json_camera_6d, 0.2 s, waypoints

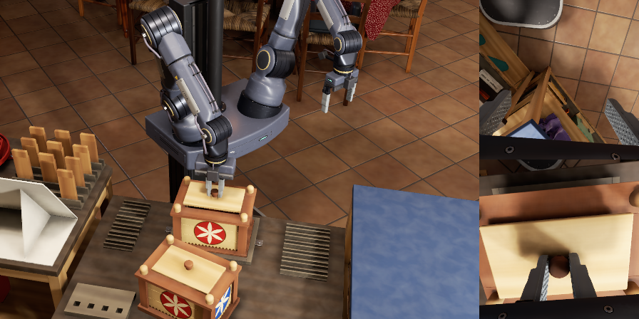R -73 96 1758, -4 79 62, 99 13 -10, 23. L 326 -190 1994, -5 79 62, 77 -36 52, 110. Base. Camera 1350, 4 -79 -62
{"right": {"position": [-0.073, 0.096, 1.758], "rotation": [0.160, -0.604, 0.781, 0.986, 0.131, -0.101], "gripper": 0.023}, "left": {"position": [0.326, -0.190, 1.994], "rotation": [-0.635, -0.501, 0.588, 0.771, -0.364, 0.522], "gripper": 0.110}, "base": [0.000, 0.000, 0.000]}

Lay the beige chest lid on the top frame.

{"right": {"position": [-0.073, 0.100, 1.761], "rotation": [0.160, -0.604, 0.781, 0.986, 0.132, -0.101], "gripper": 0.000}, "left": {"position": [0.326, -0.190, 1.994], "rotation": [-0.635, -0.500, 0.589, 0.771, -0.364, 0.522], "gripper": 0.110}, "base": [0.000, 0.000, 0.000]}
